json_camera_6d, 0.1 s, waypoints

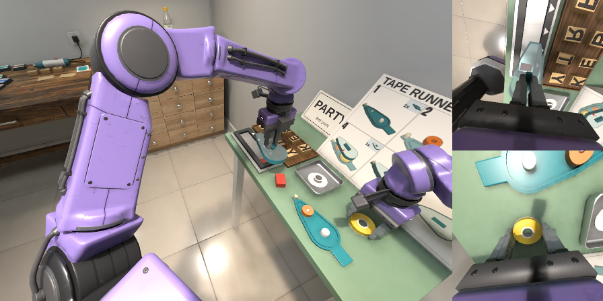R 354 184 491, 0 72 69, -41 -63 66, 56. L 140 -24 600, 0 72 69, 92 -28 29, 11. Base. Camera 491, 0 -72 -69
{"right": {"position": [0.354, 0.184, 0.491], "rotation": [-0.912, 0.285, -0.296, -0.411, -0.631, 0.658], "gripper": 0.056}, "left": {"position": [0.140, -0.024, 0.600], "rotation": [-0.399, -0.635, 0.662, 0.917, -0.276, 0.289], "gripper": 0.011}, "base": [0.000, 0.000, 0.000]}

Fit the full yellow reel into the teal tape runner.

{"right": {"position": [0.352, 0.174, 0.481], "rotation": [-0.915, 0.278, -0.293, -0.404, -0.631, 0.662], "gripper": 0.046}, "left": {"position": [0.140, -0.023, 0.600], "rotation": [-0.413, -0.629, 0.658, 0.911, -0.285, 0.299], "gripper": 0.000}, "base": [0.000, 0.000, -0.001]}
